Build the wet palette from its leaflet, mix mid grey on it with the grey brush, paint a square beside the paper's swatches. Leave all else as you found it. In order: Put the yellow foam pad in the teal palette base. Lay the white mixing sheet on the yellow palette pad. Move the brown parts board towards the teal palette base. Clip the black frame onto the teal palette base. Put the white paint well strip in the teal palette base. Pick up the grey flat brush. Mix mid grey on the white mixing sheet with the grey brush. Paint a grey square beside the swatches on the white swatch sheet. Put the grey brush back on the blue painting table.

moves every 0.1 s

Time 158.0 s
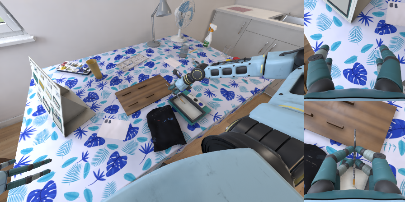C552 R534622367456585529555500584000t519493631i519509630m481508630r481491631e605536304 L389612257498587550600500503112t519566631i519434631m481434631r481566631e408498195 E474552

R506499493
R508499496
R508499501
R505500505
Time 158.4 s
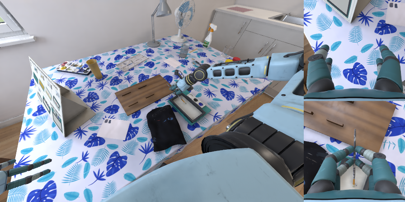C552 R536621366456585530555500584000t519493631i519509630m481508630r481491631e606536303 L389612257498587550600500503112t519566631i519434631m481434631r481566631e408498195 E474552

R501500506
R496500506
R493499502
R492499497
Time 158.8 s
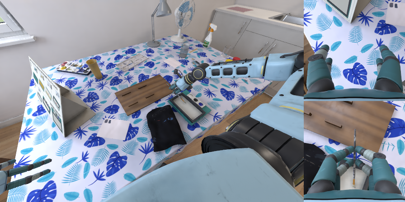C552 R535622368456585529555500584000t519493631i519509630m481508630r481491631e606537304 L389612257498587550600500503112t519566631i519434631m481434631r481566631e408498195 E474552

R495499493
R499499491
R505499493
R508499496
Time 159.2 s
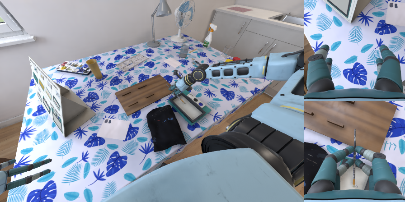C552 R535622366456585530555500584000t519493631i519509630m481508630r481491631e606536303 L389612257498587550600500503112t519566631i519434631m481434631r481566631e408498195 E474552

R508499501
R505499505
R501500507
R496500506
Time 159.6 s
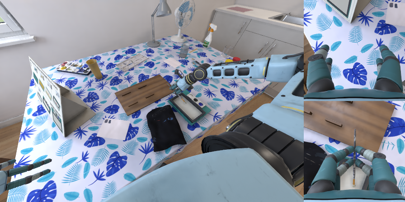C552 R537621368456585529555500584000t519493631i519509630m481508630r481491631e607538303 L389612257498587550600500503112t519566631i519434631m481434631r481566631e408498195 E474552

R493500501
R492499497
R495499493
R500499491
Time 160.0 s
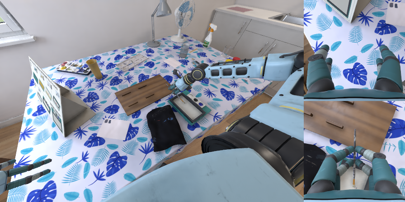C552 R534622368456585529555500584000t519493631i519509630m481508630r481491631e606537304 L389612257498587550600500503112t519566631i519434631m481434631r481566631e408498195 E474552

R505499493
R508499496
R508499501
R506499504
